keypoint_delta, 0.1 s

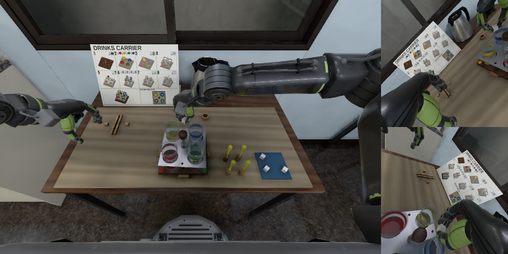R -20 402 356, 0 100 0, -70 0 71, 11, tips 16 33 124, 25 58 126, 7 60 125, -10 43 56, -22 42 51. L -315 371 284, 0 100 0, -26 0 -97, 64, tips 15 -7 125, 23 -86 126, 6 -87 126, -10 -40 66, -22 -39 59. Base. Head 0 52. Camera 586, 0 78 62, 100 0 0

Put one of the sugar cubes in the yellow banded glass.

R464499506492500508507500492t502515495i498491497m499493497r500500500l500500500 L500500500498501496501501504t500500500i500500500m500500500r500500500l500500499 B500500500
